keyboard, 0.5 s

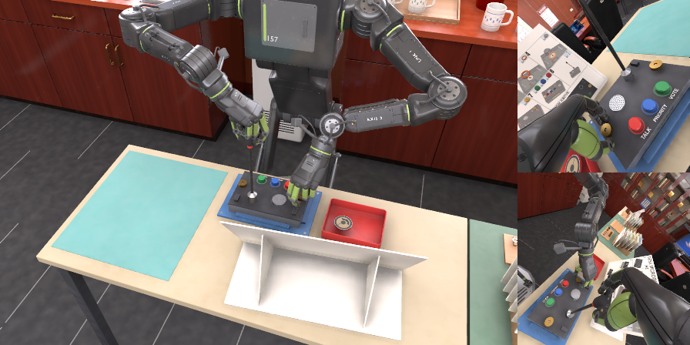R -40 708 865, 0 100 1, 96 0 -29, 29, tips 15 25 125, 23 69 125, 6 69 125, -10 41 66, -22 39 59. L 100 929 865, 0 100 0, 63 0 78, 31, tips 15 -24 124, 24 -70 125, 6 -70 125, -10 -40 66, -22 -39 60. Base. Camera 1789, -1 69 72, 100 2 0

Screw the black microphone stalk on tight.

R> f1 s1 q60 x9 thumb 0 6 -1 index 0 -5 0 middle 0 -4 0 L> thumb 1 -1 1
